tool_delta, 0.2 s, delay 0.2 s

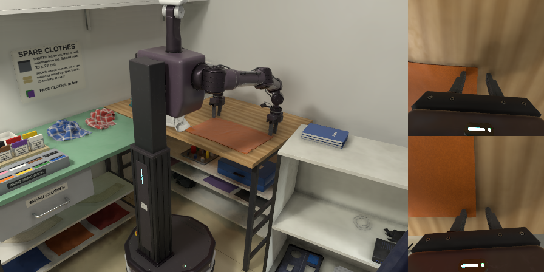R 419 837 1805, -4 100 -6, 63 7 77, 44. L 98 837 2061, -4 100 -5, 63 7 77, 47. Base. Camera 1661, 1 43 90, 100 -2 0

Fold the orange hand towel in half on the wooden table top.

R500501510500500500500 L500501508500500500500 B500500500
